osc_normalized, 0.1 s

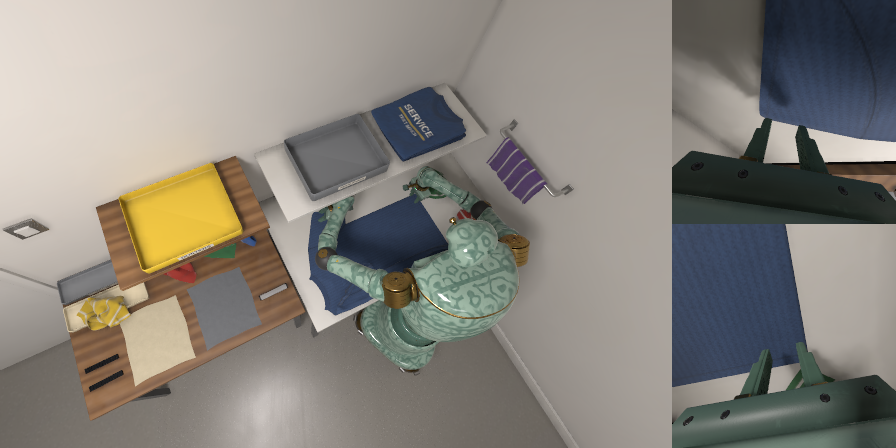R 541 -140 795, 0 1 -100, 99 14 0, 35. L 582 343 794, 18 41 -89, -92 39 0, 35. Base. Camera -72 615 2344, 35 -19 -92, -32 -94 7

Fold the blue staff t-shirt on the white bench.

[0.000, 0.000, 0.000, 0.000, 0.000, 0.000, 0.37, 0.000, 0.000, 0.000, 0.000, 0.000, 0.000, 0.37, 0.016, 0.003, -0.003]
